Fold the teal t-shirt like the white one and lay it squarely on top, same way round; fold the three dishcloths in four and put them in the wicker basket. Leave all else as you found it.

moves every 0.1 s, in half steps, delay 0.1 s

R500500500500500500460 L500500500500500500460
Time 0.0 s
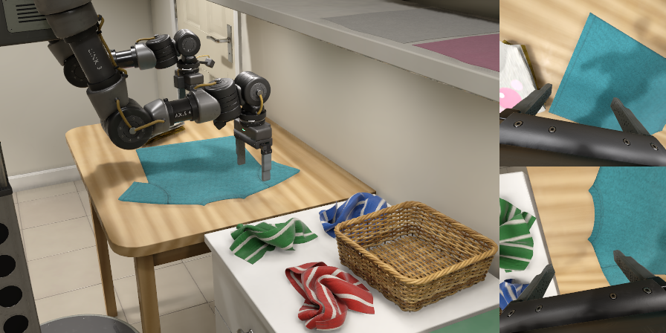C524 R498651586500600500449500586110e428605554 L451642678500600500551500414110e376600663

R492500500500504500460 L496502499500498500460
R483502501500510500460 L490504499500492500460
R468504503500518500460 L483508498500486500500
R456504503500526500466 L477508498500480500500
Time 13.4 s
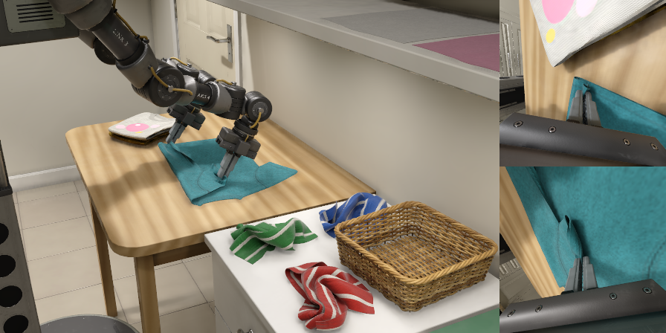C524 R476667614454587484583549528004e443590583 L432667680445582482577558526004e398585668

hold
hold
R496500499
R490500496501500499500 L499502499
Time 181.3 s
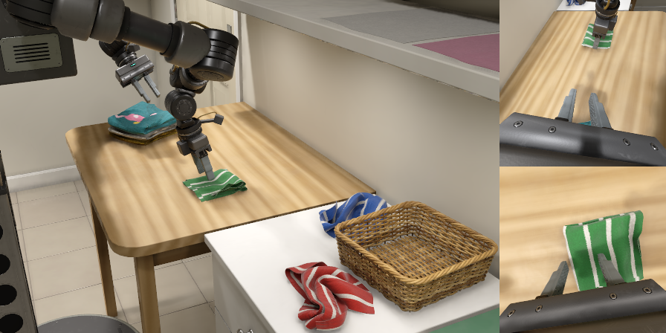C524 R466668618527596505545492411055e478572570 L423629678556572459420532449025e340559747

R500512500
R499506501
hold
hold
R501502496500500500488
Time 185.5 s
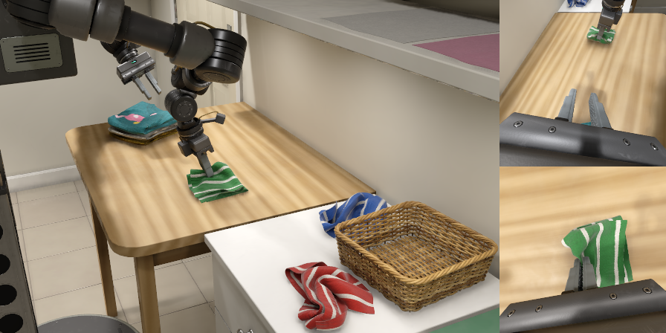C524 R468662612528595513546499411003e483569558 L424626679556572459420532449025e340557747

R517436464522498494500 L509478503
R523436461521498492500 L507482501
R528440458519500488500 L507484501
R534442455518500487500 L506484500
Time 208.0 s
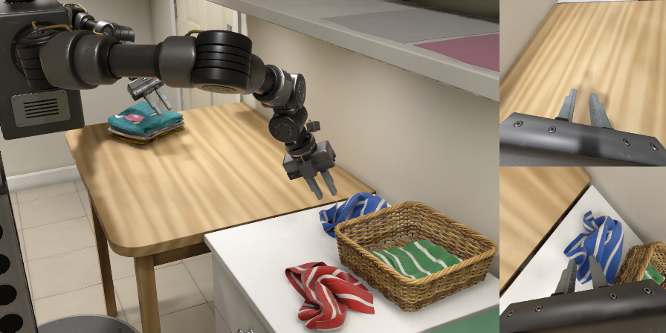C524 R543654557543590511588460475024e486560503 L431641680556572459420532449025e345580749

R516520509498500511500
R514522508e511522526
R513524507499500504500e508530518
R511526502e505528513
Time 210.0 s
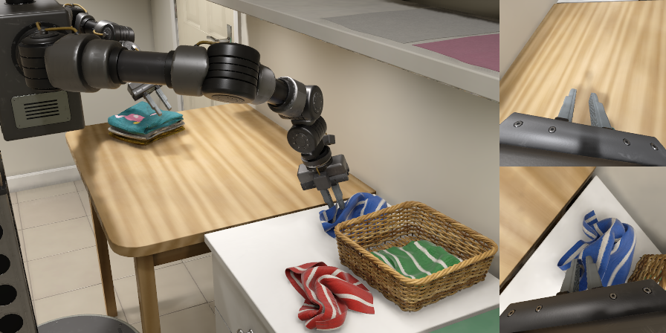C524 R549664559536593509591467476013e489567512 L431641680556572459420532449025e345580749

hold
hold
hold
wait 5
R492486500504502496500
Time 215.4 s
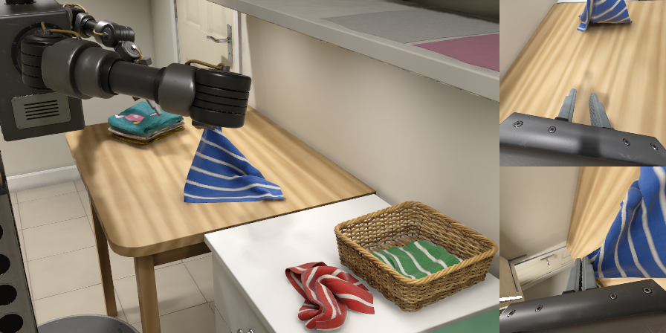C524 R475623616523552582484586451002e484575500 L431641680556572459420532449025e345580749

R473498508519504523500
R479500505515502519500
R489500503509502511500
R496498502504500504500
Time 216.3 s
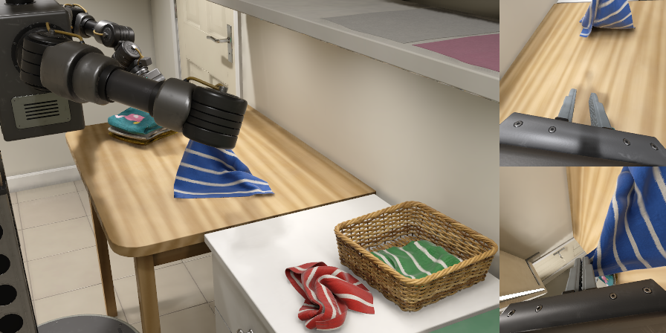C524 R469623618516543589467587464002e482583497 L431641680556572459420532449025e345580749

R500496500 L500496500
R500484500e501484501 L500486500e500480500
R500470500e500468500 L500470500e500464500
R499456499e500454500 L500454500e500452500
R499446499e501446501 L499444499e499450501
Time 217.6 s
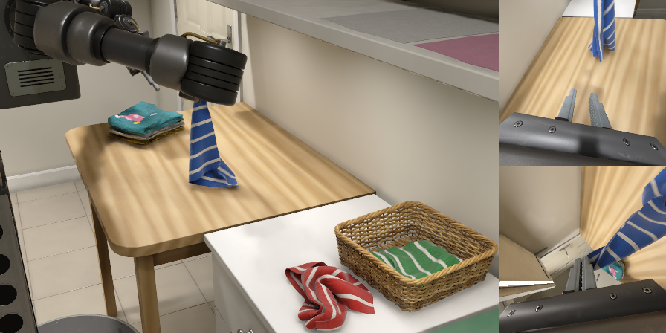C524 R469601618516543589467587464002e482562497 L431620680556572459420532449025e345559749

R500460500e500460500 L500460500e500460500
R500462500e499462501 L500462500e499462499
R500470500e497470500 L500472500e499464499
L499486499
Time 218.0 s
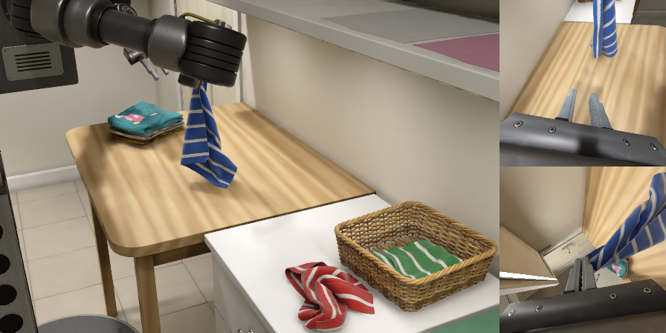C524 R469593618516543589467587464002e482554497 L431611680556572459420532449025e345551749

L499496499
hold
hold
hold
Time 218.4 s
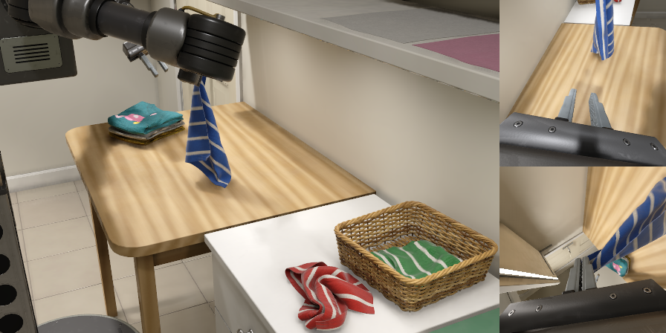C524 R469592618516543589467587464002e482552497 L431610680556572459420532449025e345548749

hold
hold
L500500500
hold
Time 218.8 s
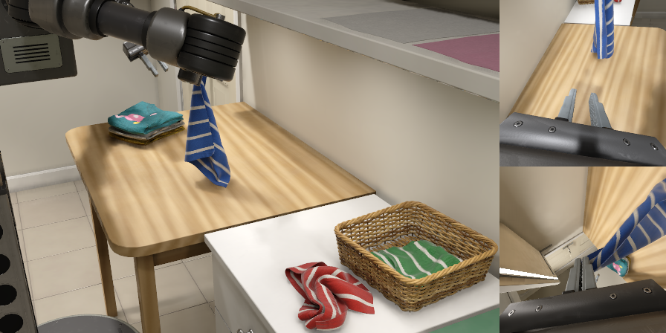C524 R469591618516543589467587464002e482552497 L431609680556572459420532449025e345548749

hold
hold
hold
hold
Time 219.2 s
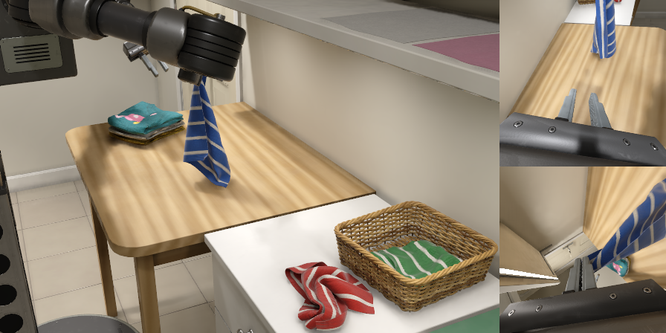C524 R469592618516543589467587464002e482552497 L431610680556572459420532449025e345548749

hold
hold
hold
hold
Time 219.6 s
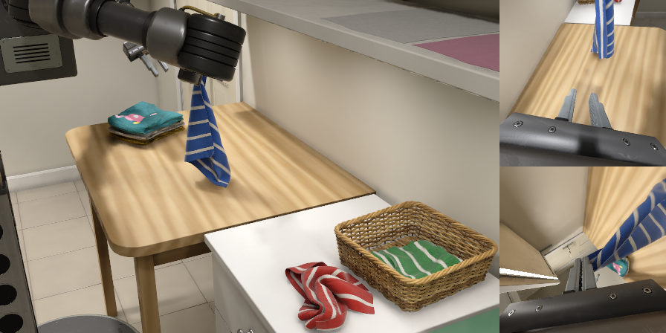C524 R469591618516543589467587464002e482552497 L431610680556572459420532449025e345548749

hold
hold
hold
hold
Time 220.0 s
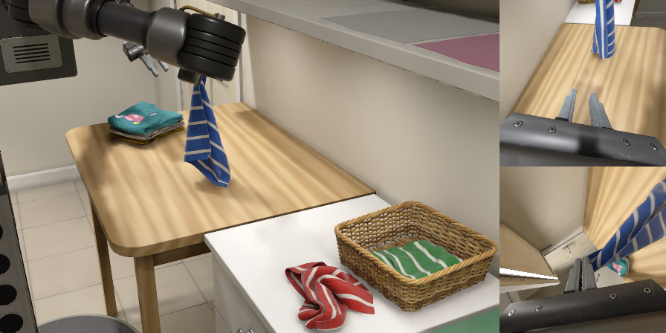C524 R469591618516543589467587464002e482552497 L431610680556572459420532449025e345548749

hold
hold
hold
hold
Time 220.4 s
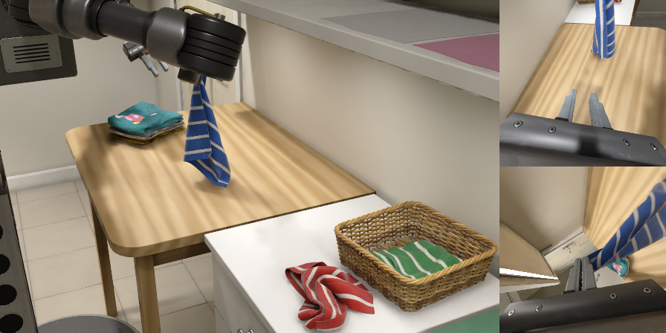C524 R469591618516543589467587464002e482552497 L431610680556572459420532449025e345548749

hold
hold
hold
hold
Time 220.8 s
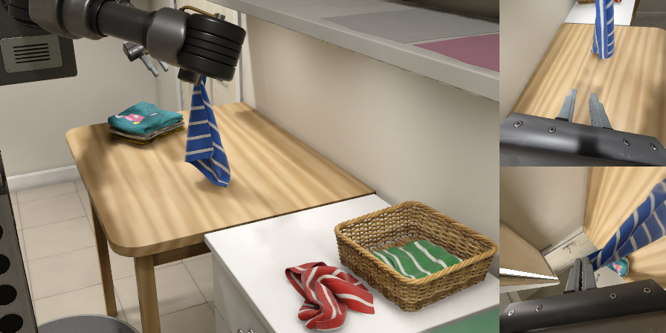C524 R469591618516543589467587464002e482552497 L431610680556572459420532449025e345548749

hold
hold
hold
hold
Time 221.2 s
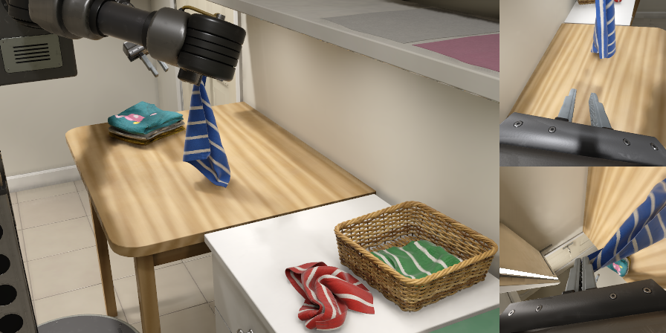C524 R469591618516543589467587464002e482552497 L431609680556572459420532449025e345548749

hold
hold
hold
hold
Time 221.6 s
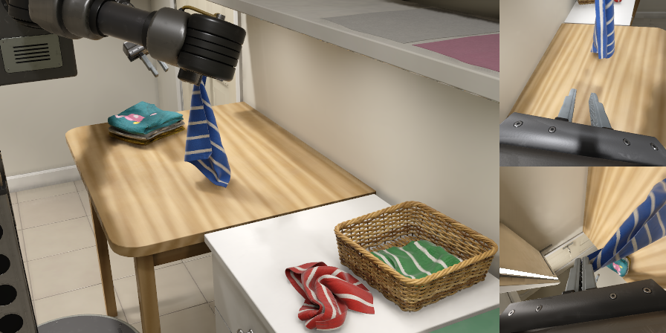C524 R469591618516543589467587464002e482552497 L431609680556572459420532449025e345548749

hold
hold
hold
hold
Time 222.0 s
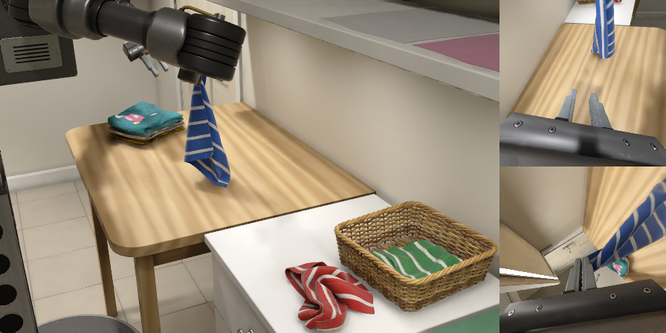C524 R469591618516543589467587464002e482552497 L431609680556572459420532449025e345548749

hold
hold
hold
hold
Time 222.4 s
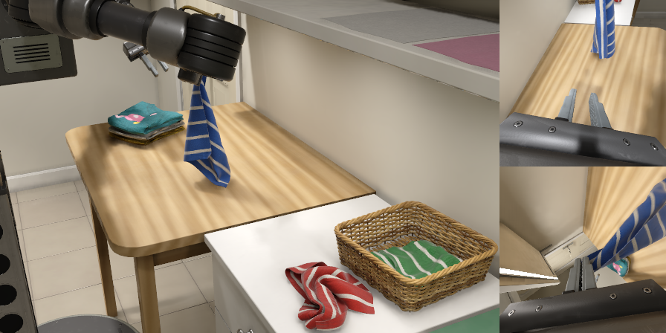C524 R469591618516543589467587464002e482552497 L431609680556572459420532449025e345548749

hold
R499500499500498494500 L501502496499502499500
R500500497500494489500 L504506493497502500500
R500500494501490482500 L507510487494502500500
R500500494501486476500 L508512483493502502500
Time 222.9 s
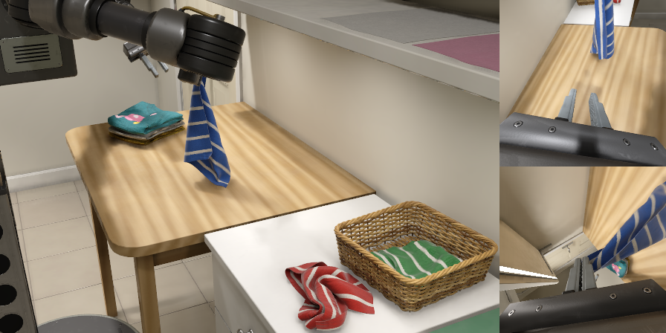C524 R469592618516543589471588463002e482552496 L431610679556572458420532449025e346549749

R498500493500484470500 L509514478493504502500
R500500492500482467500 L509514478493504502500
R500500492500482467500 L511516480492504500500
R500500492500480467500 L509516478492504500500
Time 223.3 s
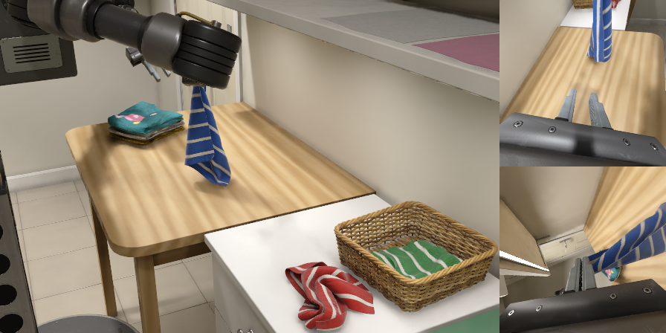C524 R469592617515540591493592461002e479554493 L433613676554570453419529450025e349552748

R498500490500480467500 L509516478492504500500
R498500490499480466500 L509516478493502502500
R500500492499482466500 L510516477493504502500
R500500492500482467500 L510516477492504500500
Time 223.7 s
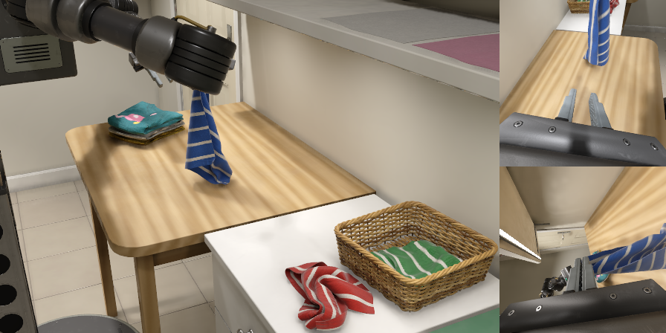C524 R469592615511537592519590461002e477555489 L435616671552568448417526450025e352555747

R500500492500482467500 L511516480492504500500
R500500492500482467500e495490490 L509516478492502500500
R500500492500480467500 L509516478492504500500
R500500492497480468500 L510516477492504500500
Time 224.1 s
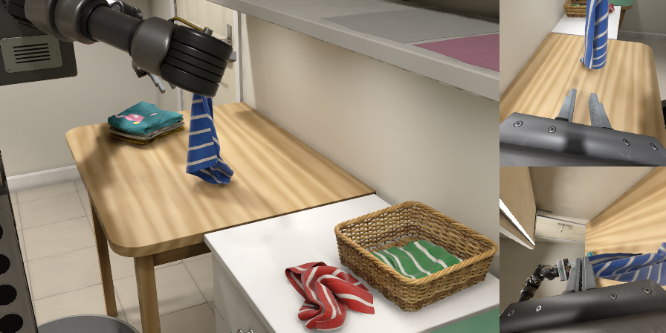C524 R469592613508535593543583465002e476555487 L437619667551565443416522451025e355559746

R501500493497482468500 L510518477493504502500
R501500493499482466500 L510516477493502502500
R500500492499482466500 L509516478493502499500
R500498492497482468500 L509516478494500497500
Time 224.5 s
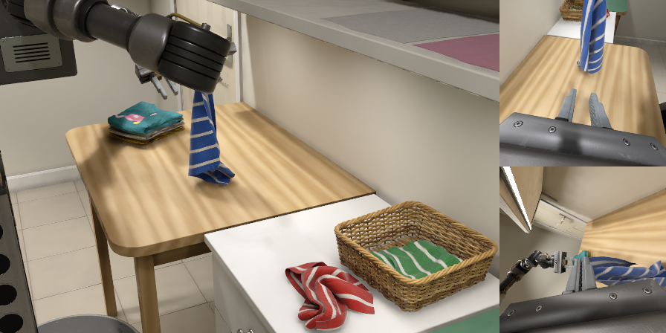C524 R469592612504535594565570471002e475553485 L439623662548562438414519452025e359563744

R498498493497484468500 L509516478494500497500
R500500492496484466500 L509516478494500497500
R500500492496484466500 L511518480493502496500
R501498493497482468500 L512516478493502496500
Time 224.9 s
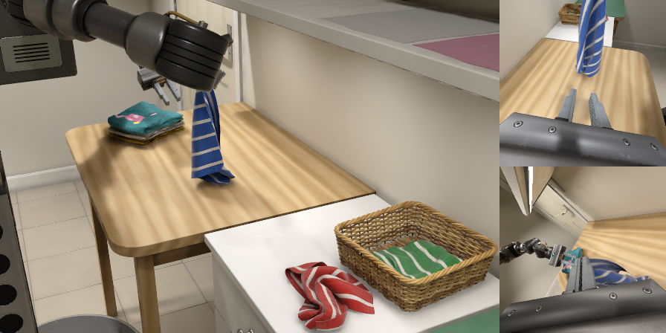C524 R469592610501536593583552479002e474552484 L441626658549558435415518451025e361568742

R501498493497482468500 L510516477494500497500
R501498493497482468500 L509516478494500497500
R500500492497484465500 L508518477494500497500
R500500492497484465500 L509518478494500497500e514518488
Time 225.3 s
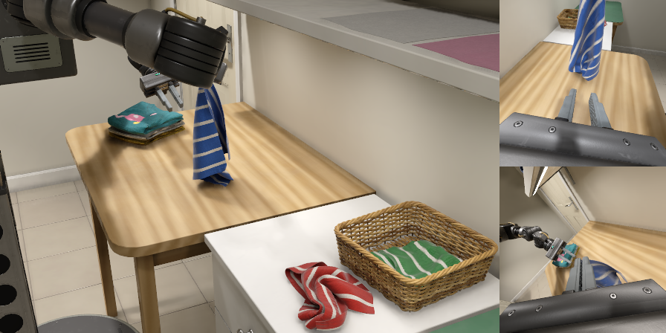C524 R469591609498538592594531489002e474550483 L443629654550554433415518451025e363573740

R501500493496484466500 L510518477494500497500
R501498493497482468500 L510516477493502496500
R501498493497482468500 L510518477493502496500
R501498493497484468500 L509516478494500497500
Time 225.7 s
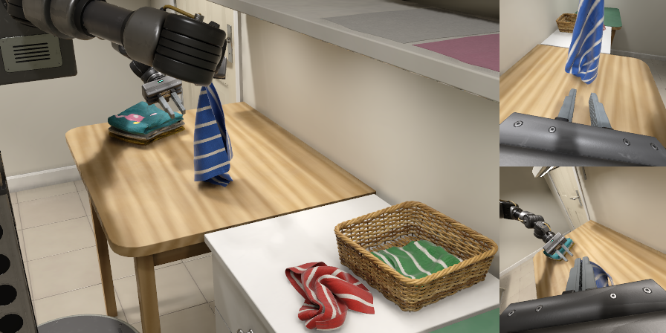C524 R469591607497541591600508499002e474549482 L445633649551550430415517451025e365577737

R501498493497484468500 L508516480494500497500
R500498494498486470500 L508514480494500497500
R500500494498488476500 L507512484496500499500
R500500497498492482500 L505510488497500500500
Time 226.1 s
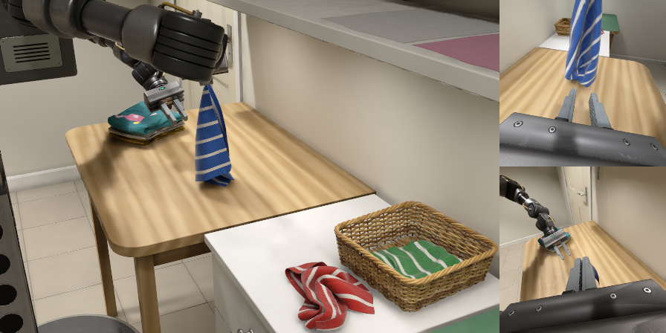C524 R470591606496543590598486511002e473548481 L447636645551546428415517451025e367581734

hold
R499500499500498497500 L501502499
hold
R500500500
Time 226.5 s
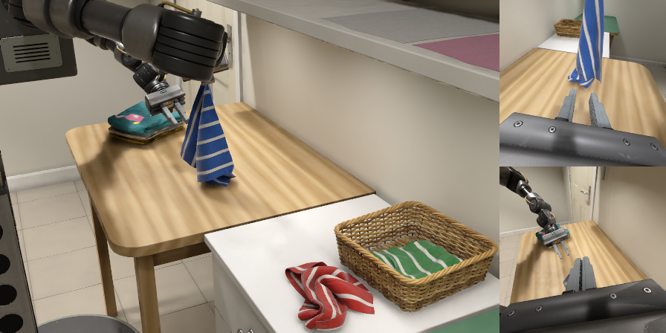C524 R470591605497544590597478514002e473547481 L448638643551545427415516450025e368583733

hold
hold
hold
hold
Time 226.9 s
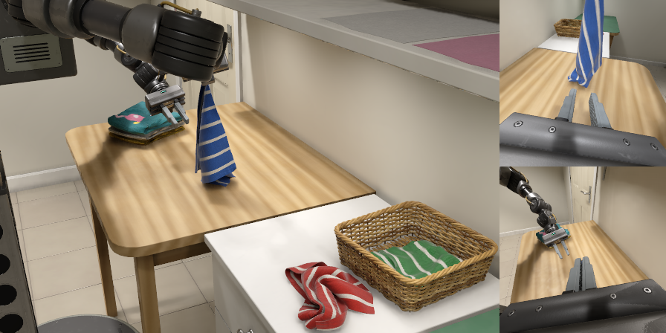C524 R470591605496544590597478514002e473547481 L448638643551545427415516450025e368583733

hold
hold
hold
hold
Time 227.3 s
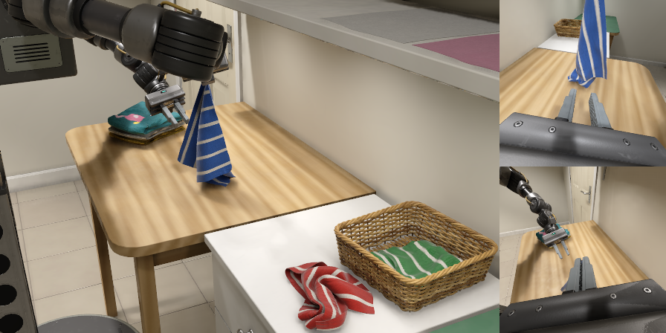C524 R470591605496544590597478514002e473547481 L448638643551545427415516450025e368583733

hold
hold
hold
hold
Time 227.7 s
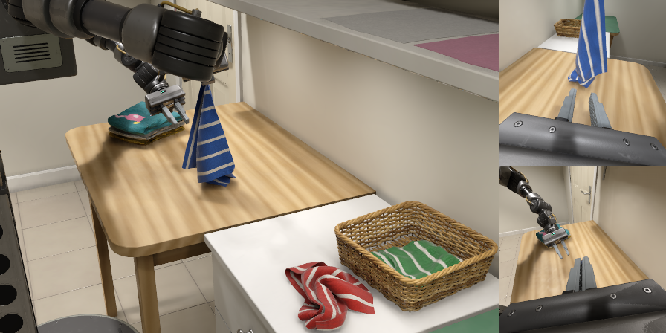C524 R470591605496544590597478514002e473547481 L448638643551545427415516450025e368583733

hold
hold
hold
hold
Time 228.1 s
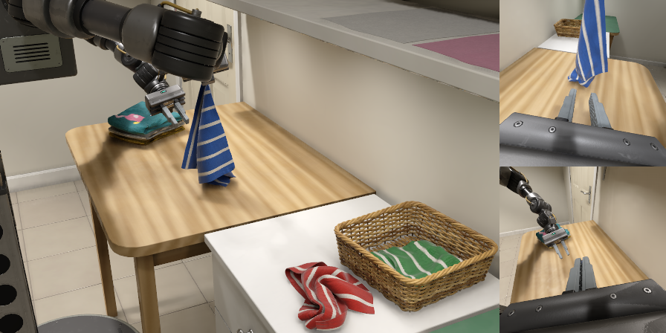C524 R470591605496544590597478514002e473547481 L448638643551545427415516450025e368583733

hold
hold
hold
hold
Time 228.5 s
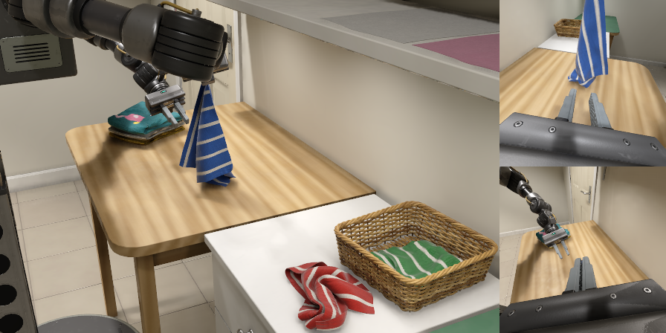C524 R470591605496544590597478514002e473547481 L448638643551545427415516450025e368583733

hold
hold
hold
hold
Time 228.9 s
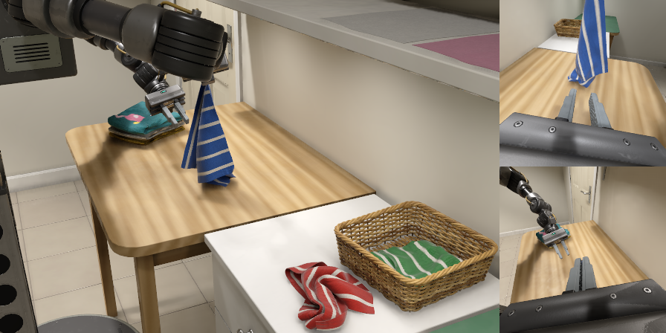C524 R470591605496544590597478514002e473547481 L448638643551545427415516450025e368583733

hold
hold
hold
hold
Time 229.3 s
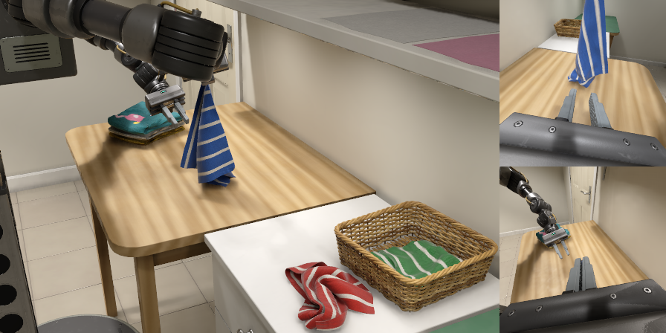C524 R470591605496544590597478514002e473547481 L448638643551545427415516450025e368583733

hold
hold
hold
hold
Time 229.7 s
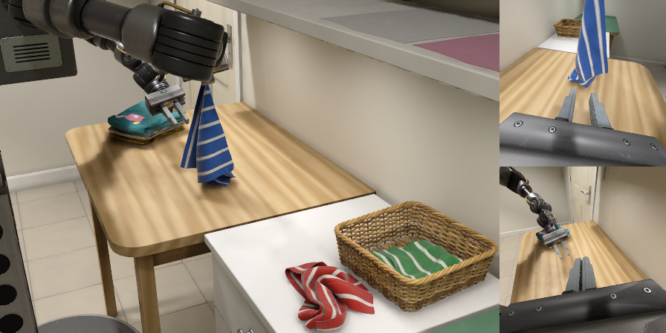C524 R470591605496544590597478514002e473547481 L448638643551545427415516450025e368583733

hold
hold
hold
hold
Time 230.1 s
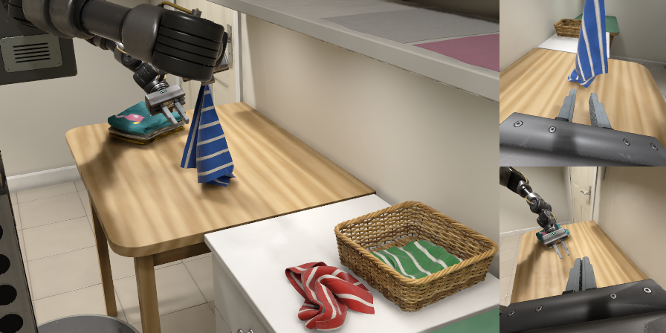C524 R470591605496544590597478514002e473547481 L448638643551545427415516450025e368583733

L494500492497494500505
L485502484496488502500
L476504473494482503500
L475506466494476503500
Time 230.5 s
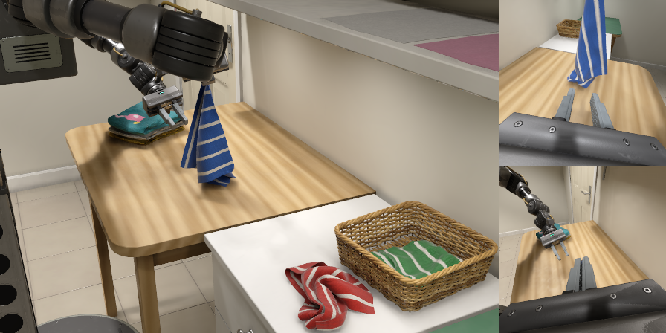C524 R470591605496544590597479515002e473547481 L446638641555545429417515446030e366585732

L474508457493472504500
L476508453492470506500
L478510450492468506500
L481512450492468506500e475564447
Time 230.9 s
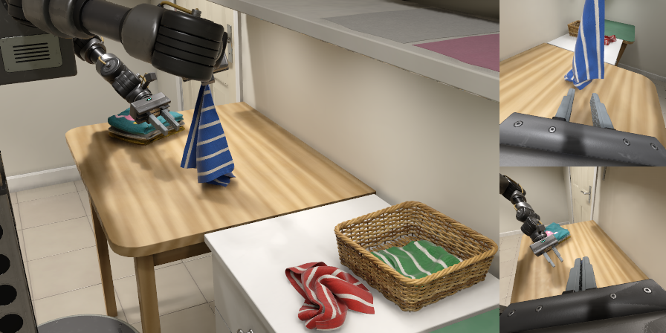C524 R470591605496544590597478514002e473547481 L441640633566543438429509430030e360593727

Re503492503 L486512451492468506500
L491512451492468506500
L497514451493468504500
L501514452496470502500
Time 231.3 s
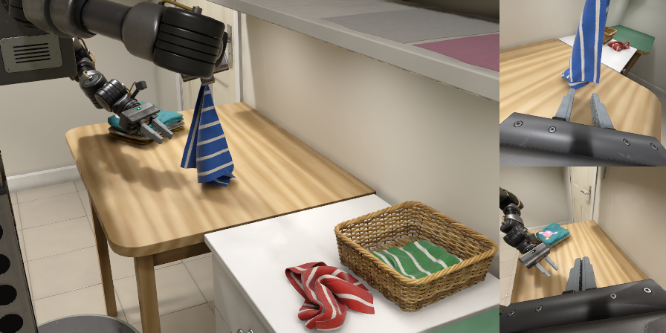C524 R470591605496544590597479515002e474546481 L439642623576543452446502416030e355607715

L505516450499470501500
L508518447500470500500
L512518443500470500500
L516520441500470500500
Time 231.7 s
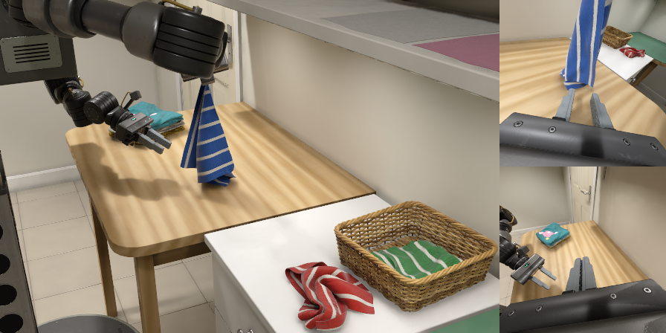C524 R470591605496544590597479515002e474546481 L440645613584544467463500407030e349621694

L521520443500472500500e495536361
L522518447501474499500e504522375
L520514455501478499500
L514510467500484500500
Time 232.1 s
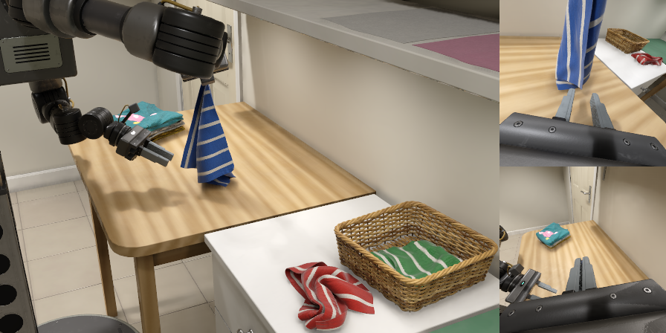C524 R470591605496544590597478514002e474546481 L444649601588543483481500402030e347628668

L508506483
hold
hold
L500500500
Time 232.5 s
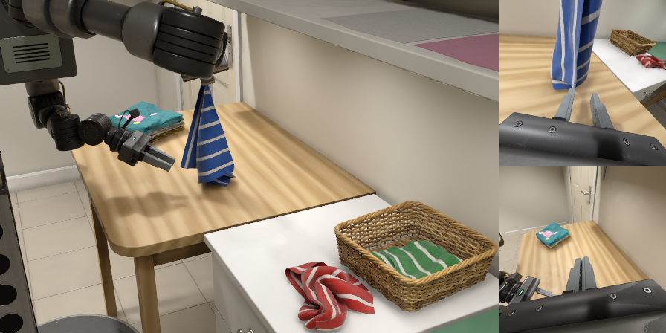C524 R470591605496544590597478514002e474546481 L445650598589544488486500401030e348629657

hold
L503500500
L509502503
L513504507
